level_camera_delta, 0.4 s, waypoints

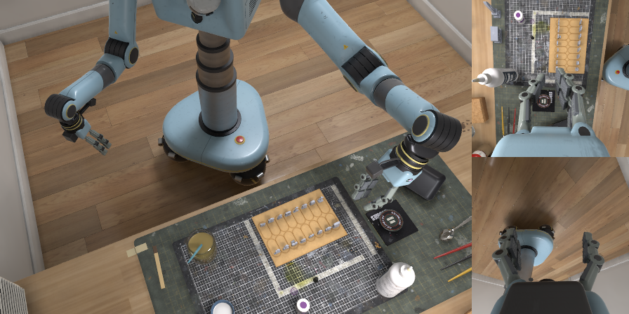R -507 1150 736, 4 99 9, -93 0 37, 104. L 278 845 382, -38 90 -21, -41 4 91, 20. Camera 1788, -1 86 51, 100 2 0

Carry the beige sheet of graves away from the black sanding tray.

R508646521510500496500 L500601501500500500500
